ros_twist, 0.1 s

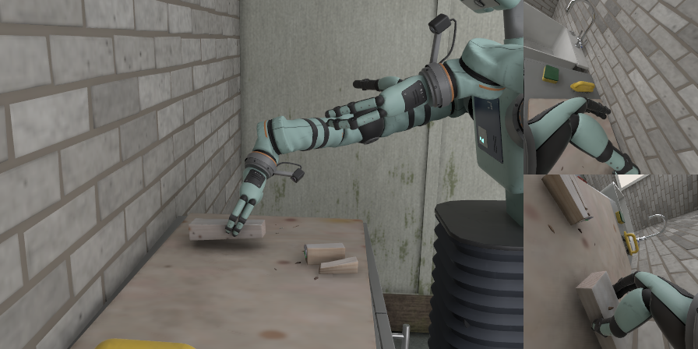R 617 183 58, 41 2 -91, 5 100 5, 40, tips 13 14 105, 17 65 105, 3 67 105. L 420 363 325, 86 -49 -10, -41 -81 42, 81, tips 13 10 103, 18 -89 104, 3 -89 105. Camera 454 1212 411, 11 -97 -23, -99 -11 0

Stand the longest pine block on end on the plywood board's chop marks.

right_twist: {linear: {x: 0.004, y: 0.002, z: 0.069}, angular: {x: 0.45, y: 0.33, z: -0.46}}
right_gripper: {position: 0.025}
right_thumb: {thumb_x: 0.000, thumb_y: 0.000, thumb_z: 0.000}
right_index: {index_x: 0.000, index_y: 0.000, index_z: 0.000}
right_middle: {middle_x: 0.000, middle_y: 0.000, middle_z: 0.000}
left_twist: {linear: {x: 0.000, y: 0.000, z: 0.000}, angular: {x: 0.00, y: 0.00, z: 0.00}}
left_gripper: {position: 0.081}
left_thumb: {thumb_x: 0.000, thumb_y: 0.000, thumb_z: 0.000}
left_index: {index_x: 0.000, index_y: 0.000, index_z: 0.000}
left_middle: {middle_x: 0.000, middle_y: 0.000, middle_z: 0.000}
